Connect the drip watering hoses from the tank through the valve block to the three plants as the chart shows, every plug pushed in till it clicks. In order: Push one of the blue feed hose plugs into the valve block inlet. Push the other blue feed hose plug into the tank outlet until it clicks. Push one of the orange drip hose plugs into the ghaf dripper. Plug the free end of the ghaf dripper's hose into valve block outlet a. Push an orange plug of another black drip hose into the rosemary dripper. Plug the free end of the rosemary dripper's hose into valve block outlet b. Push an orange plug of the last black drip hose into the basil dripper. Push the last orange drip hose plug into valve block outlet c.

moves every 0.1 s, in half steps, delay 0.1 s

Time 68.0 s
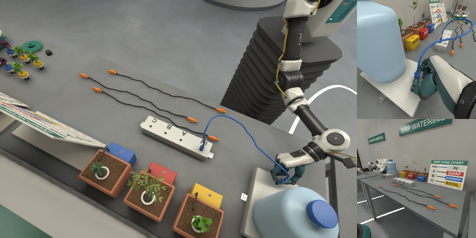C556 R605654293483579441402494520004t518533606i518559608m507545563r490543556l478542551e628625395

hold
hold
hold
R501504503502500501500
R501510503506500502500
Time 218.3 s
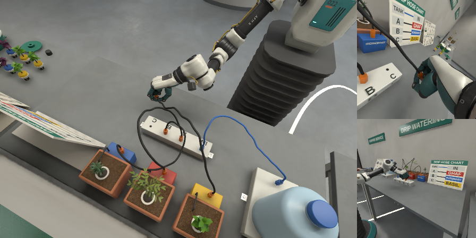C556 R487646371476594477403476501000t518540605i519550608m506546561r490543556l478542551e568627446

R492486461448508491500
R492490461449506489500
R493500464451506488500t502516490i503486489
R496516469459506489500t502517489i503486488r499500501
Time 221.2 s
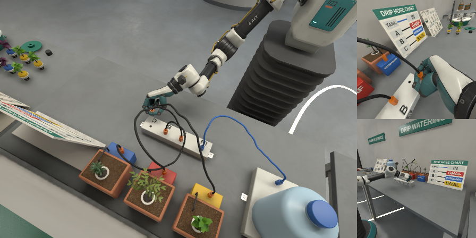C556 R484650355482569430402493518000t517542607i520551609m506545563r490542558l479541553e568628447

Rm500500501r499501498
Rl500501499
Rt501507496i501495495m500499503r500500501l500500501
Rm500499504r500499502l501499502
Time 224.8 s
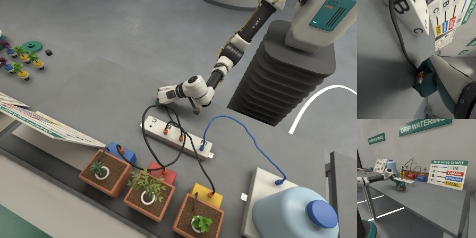C556 R493669392473580554410500456000t517542607i519550609m507546563r490543557l478542552e576630440

Rt502508495i502494494m500499503r500499502
Rt501499499i500503497m500500504r500500503l501498503
R500496500t501489501i499513499m500499505r500499504l501499506
R500494500t500484501i498517499m500499507r500497505l501498506
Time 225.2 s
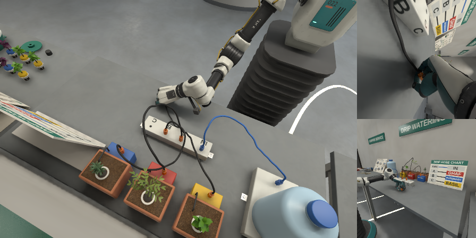C556 R493669392473580554410500456000t517540607i519553609m507546563r490542559l479540554e576630440

Rt499484501i498515498m499499507r500498506l500500503
Rt500491500i499508499m499500506l500500502
Rt500498499i500502500m500499505r500500502
Rr500500501
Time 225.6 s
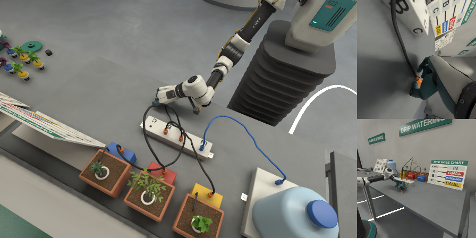C556 R493669392473580554410500456018t517524607i517570607m506544572r490540565l479539559e575630440

hold
hold
R502490501502500501500
R503476497504500501500
R503468492513498506500
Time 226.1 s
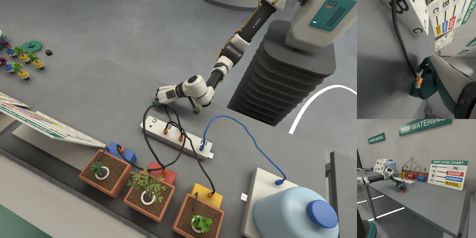C556 R493668392473580554410500456016t517525607i517569608m507543574r490540566l479539559e575630440

R505470485528496516500
R506478483536496518500
R505484485529496514500
R503490492516496508500
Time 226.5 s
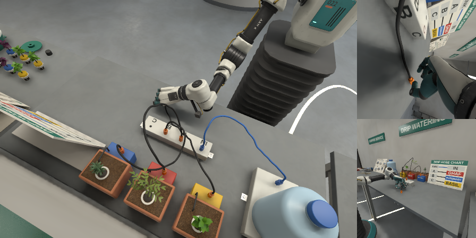C556 R493662390466567566411500454016t517525607i517569608m507543574r490540566l479539559e578630433

R503494499507498504500
hold
hold
hold
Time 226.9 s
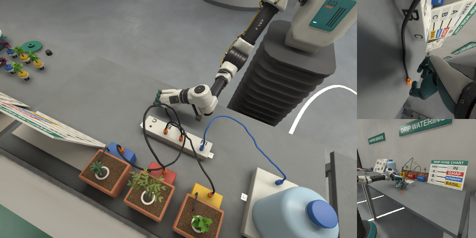C556 R493661389462560571412500453016t517525607i517569608m507543574r490540566l479539559e579629431

R498500514500502500500t500501500i500499500
R492504529500504500500t500506498i501494498m500500498r500501499l500500499
R489510541500506500500t500502499i500497499m499500500r500501500l500499500
R489514541500508500500t501508497i501493497m500500498r500501498l500500498
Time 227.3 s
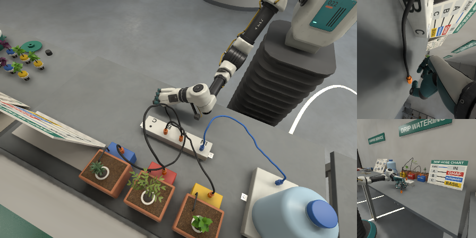C556 R492662393464560571411500455011t517528606i518566607m507543573r490540565l479539559e578630433

R493518527t500501500i500499500m500500501r500500501l500500501
R499520510t500498501i500502501
R501518503i499504502
R502512501
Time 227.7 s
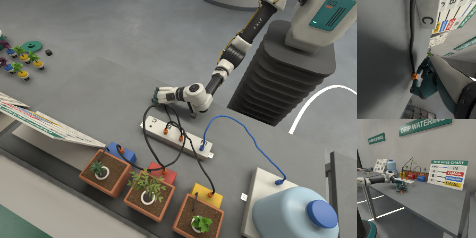C556 R490667397466560572410500457010t517529605i518565607m506543574r490540566l478539559e576630436

hold
R502498501
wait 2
R502498501t500505500i500496500
hold
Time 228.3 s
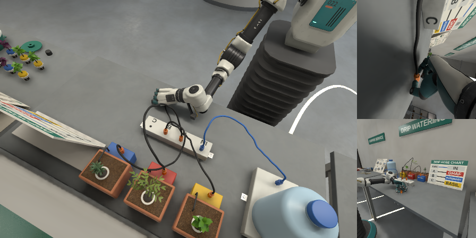C556 R490669397466560572410500457012t517528606i517567607m506543574r490541566l478539560e577630435

Ri500495500
Ri501495500
Rt501500500
Rt501502498i501496498m500500499r500500499l501500499
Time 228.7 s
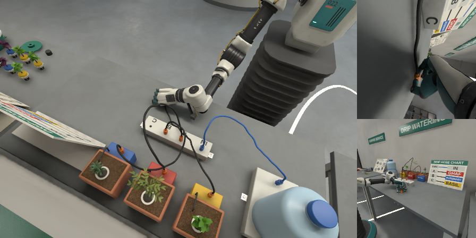C556 R490669397466560572410500457006t517532606i518562608m506543574r490541566l478539560e577630435

Rt501507496i501492495m500500497r500500497l501500497
Rt501513493i502488492
Rt501508497i502492496m500500497r500500497
Ri501493498m500500497r500500497l501501497
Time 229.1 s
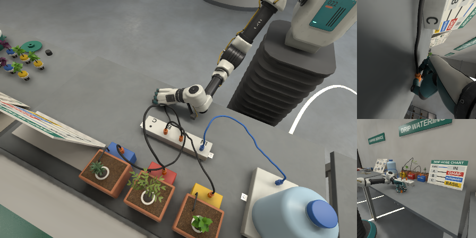C556 R490669397466560572410500457003t518533605i518560606m506543571r490540563l479539557e577630435

Rm500500497
R502494501t500506498m500500497r500500497
R502486501m500500497r500500497l500500498
R502472501
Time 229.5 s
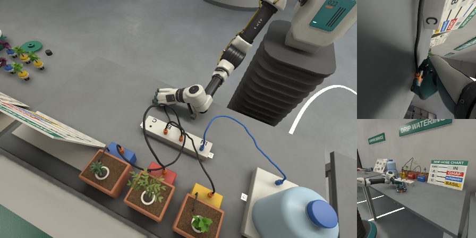C556 R490669397466560572410500457003t518534605i518560607m506544568r490540561l479540555e577630435

R502458501m500500497r500501497l500500498
R501448496494502500500
R501438492484504499500
R499440489482506498500m500501498r499501499l500501499
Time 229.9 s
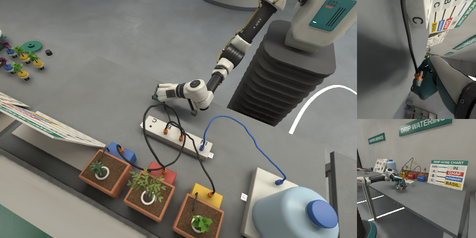C556 R490660397467562571409499458003t518534606i518560608m507544565r490541557l479540552e576630437

R501454492484506499500
R500472494490504499500
R503486499i501492496r500501499l500501499
R502494501498500499500
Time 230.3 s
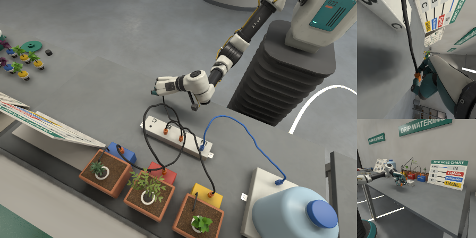C556 R489653395470570565408496461004t518534606i518560608m507545563r490542557l478541551e573629437

hold
hold
hold
hold
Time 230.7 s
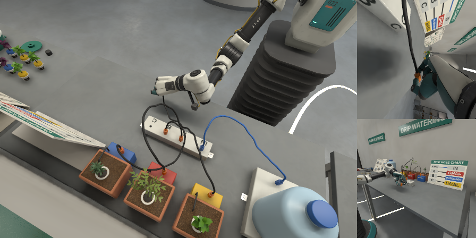C556 R489653395470570564408496461003t518534606i518560608m507545563r490543556l478542551e573628437

R501492490487502502500
R499486478473504504500
R496482467460506506500
R496480461452508505500
R497480459447508501500
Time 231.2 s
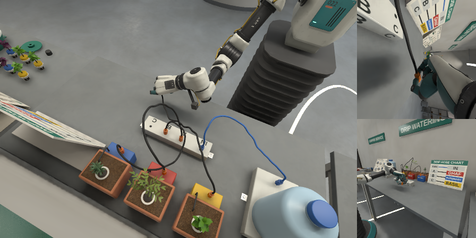C556 R489652391470577556407490464003t518534606i518560608m507545563r490543556l478542551e572628438

R496482461448508499500
R495484465448510498500
R494484466446510497500
R496484467446510497500
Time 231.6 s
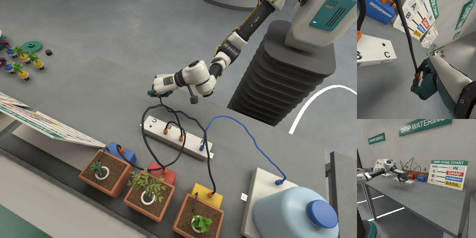C556 R488649380473594521405477478003t518534606i518560608m507545563r490543556l478542551e570627440

R497484465447510495500
R496486467449510496500
R496488467447510495500
R497488465448510491500
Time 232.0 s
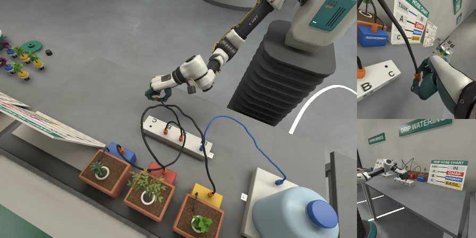C556 R486647372476596485403475495003t518534606i518560608m507545563r490543556l478542551e567627444

R494486460449510489500
R494488460449510487500
R495494463451510488500
R496508467459508489500
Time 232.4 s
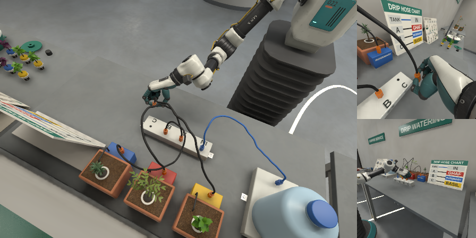C556 R485645363480588456402482509003t518534606i518560608m507545563r490543556l478542551e566626446

R497524472469506492500
R499528478478504497500
R501526485487502500500t500507497i502491495r500501500
R502512494496502501500t500506498i502492496
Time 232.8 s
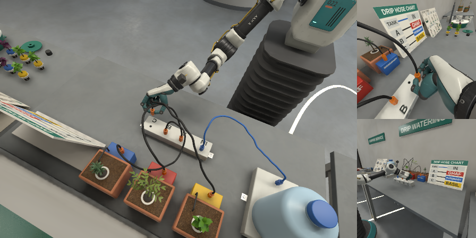C556 R484648356484574435402494518003t518534606i518560608m507545563r490543556l478542551e567627445

R503502499
R502496501
hold
hold
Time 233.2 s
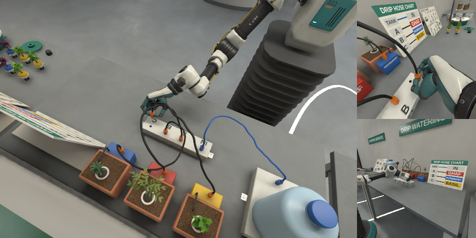C556 R484651354483572433402494519004t518533606i519560608m507545563r490543556l478542551e568627444

hold
hold
hold
hold
R500496481499500496500
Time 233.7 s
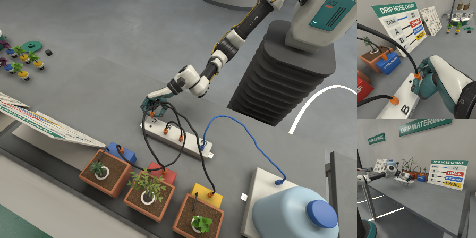C556 R484651354483572433402494519004t518533606i519560608m507545563r490543556l478542551e568627444

R495498465500500494500
R494504460500500494500t501507497i501492495
R496508469500500494500t501506497
R499504483
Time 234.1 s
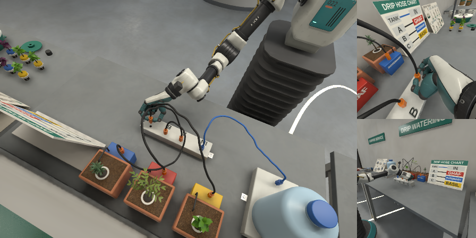C556 R483652348486572432402499519004t518533606i519560607m507545563r490543556l478542551e568626437

Rt500506497
hold
hold
hold
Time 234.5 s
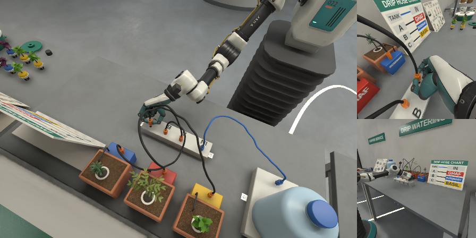C556 R483652346487572432402500519004t518533606i519559607m507545563r490543556l478542551e568625434

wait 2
R502502501501500503500
R502508501503500505500
R502512501
R504510501501500503500
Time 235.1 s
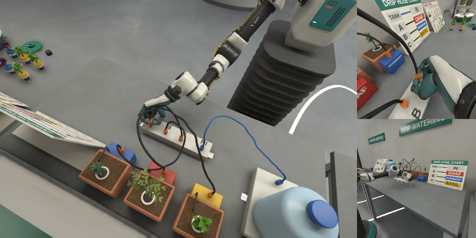C556 R482654346485573433402497519004t518533606i519559607m507545563r490543556l478542551e568625434

R504508501501500504500
R503510503502500507500
Rt500508496i501491495
Rt500510496i501490495
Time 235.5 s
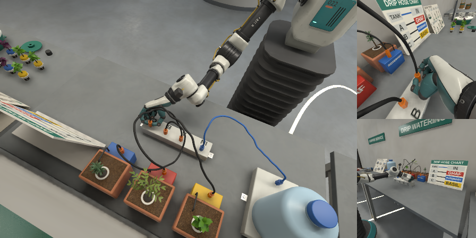C556 R482656346483573434402494518003t519533606i519559607m507545563r490543556l478542551e569626433

Rt500512495i502488494
Rt500513494i503486492
Rt500515493i503485491
R504508501t502523486i505478484
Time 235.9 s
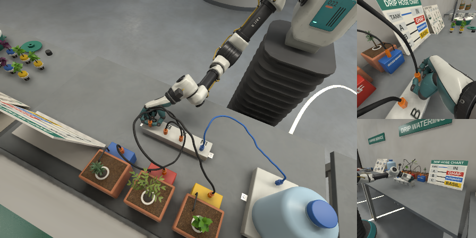C556 R482656346483573434402493518003t519534606i518559607m507545563r490543556l478542551e569626433

R506512502501500503500t502525483i506476481
R505516504502500507500t502527482i505474480
R505520504501502509500i506474480
R507520504504502508500t501526483
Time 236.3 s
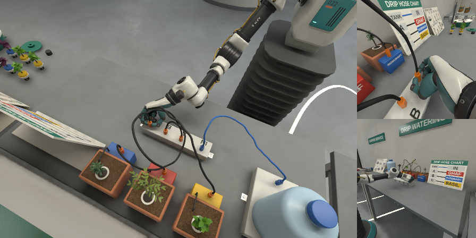C556 R482657346480572434402490518002t520535605i519560607m507545563r490543556l478542551e570626433

R506524506504500506500
R506526506503500505500
R506526506
R506528506504502501500
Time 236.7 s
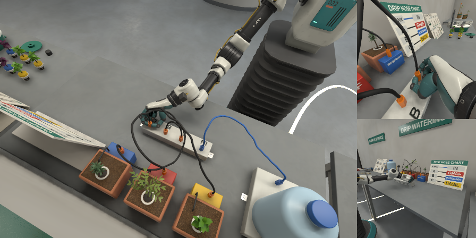C556 R482658346475571434403483518001t521537605i518561607m507545563r490543556l478542551e571626433

Rt500524483i506473481
hold
hold
R504526506
hold
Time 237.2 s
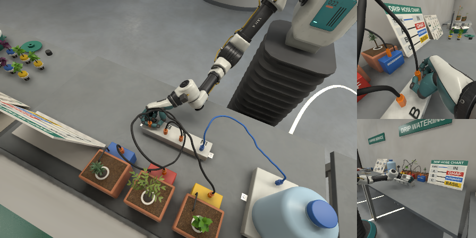C556 R482658346474571435403482518000t522537604i518561607m507545563r490543556l478542551e571627433

hold
R506526506503500499500
R508526507503500503500
R508526507503502505500
R508524507503502503500
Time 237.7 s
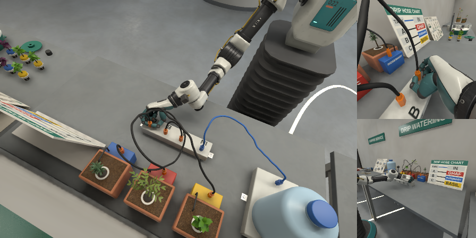C556 R482658346473571435404479518000t523538604i518561607m507545563r490543556l478542551e571627433

hold
R506522506503502499500
hold
hold
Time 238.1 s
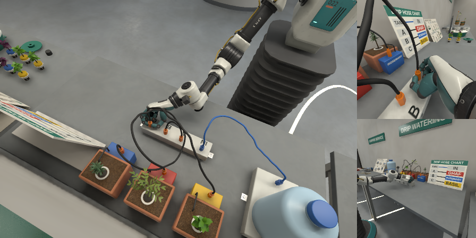C556 R482658346471570435404477518000t523538604i518561607m507545563r490543556l478542551e572627434

R507524504503500499500
hold
R507524504
R507524504501502498500
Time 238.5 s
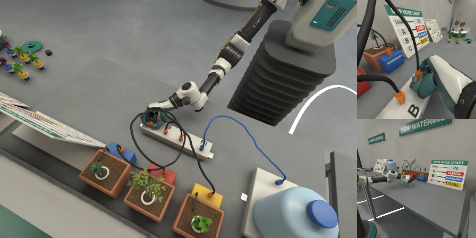C556 R483659346470571436405476518000t523538604i518561607m507545563r490543556l478542550e572627433

hold
hold
R503512505496502482500t499517489i505477486
R503500505494502468500t499506497i501491497
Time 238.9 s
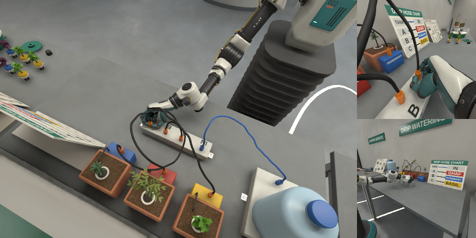C556 R483659346471571436404476518000t523538604i518561607m507545563r490543556l478542551e572627433

R503498503494500475500t500499500i500501500
R505496504497500489500t501498500i500503500
R506492508t501496500i500505500
R506486513t497490501i499508499m500499505r500498503l500498504
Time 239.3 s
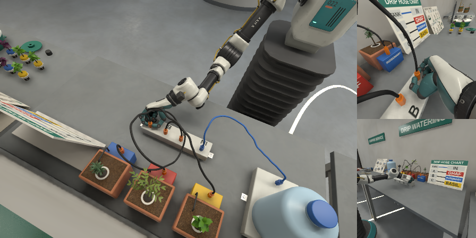C556 R483659347481573435402491519004t523535605i518564608m507545563r490543556l478542550e571626434

R507478523t495489502i499507499m500498507r500499503l500499503
R508470534t495493502i499503500m500498508r500498506l501498506
R510462539t497498500i500499500m500500506r500499503l500499502
R511456542500498500500t498500500m500501504l501498503
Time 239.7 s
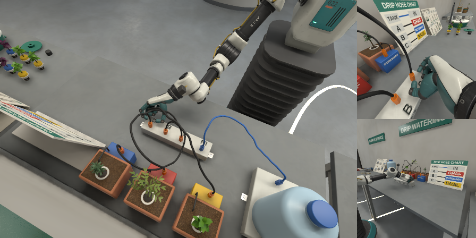C556 R484655352481573435402491519016t519525607i517570607m507542570r490541561l478540555e570628439

R511464537504488501500m500501503r500500502l501499503
R509476530510474501500
R511482531515460501500r500500502
R513480536516452501500r500500502
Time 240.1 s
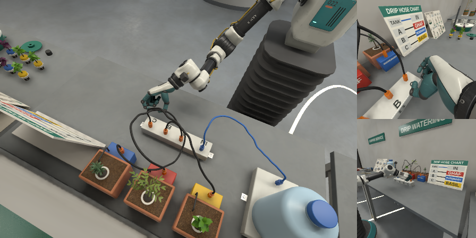C556 R486649360488576436401490506016t517525607i517569607m506543574r490541563l479538558e566627451

R517480539518448504500r500500502l500501501
R518480540518446504500
R518480540513444504500r500499501
R517480539511444506500r500499501
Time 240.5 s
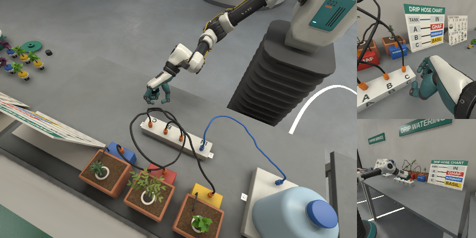C556 R490646368509584446406489468015t517525607i517569607m506543574r490541565l479539559e555618468

R515480537508446507500
R515480532508450507500
R511484525505464504500
R508490513504480501500
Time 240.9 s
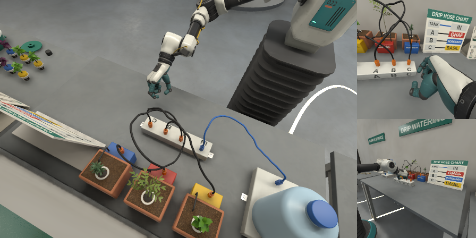C556 R493643376523587457425488435015t517525607i517569607m506543574r490540566l479539559e543599481

R504494506502490501500
hold
hold
hold
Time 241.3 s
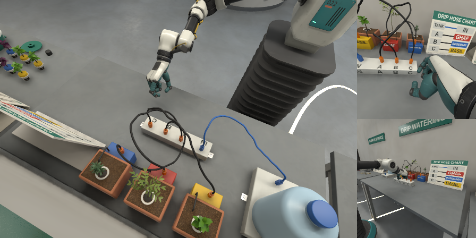C556 R494642377525588460430488430015t517525607i517569607m507543574r490540566l479539559e540592483

hold
hold
hold
hold
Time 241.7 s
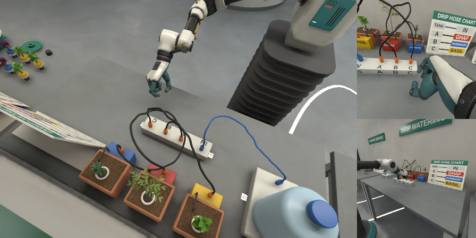C556 R494642377525588460429488430015t517525607i517569607m506543574r490540566l479539559e540592483

hold
hold
hold
hold
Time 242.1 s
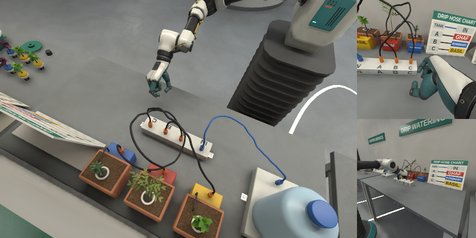C556 R494642377525588460429488430015t517525607i517569607m506543574r490540566l479539559e540592483

done
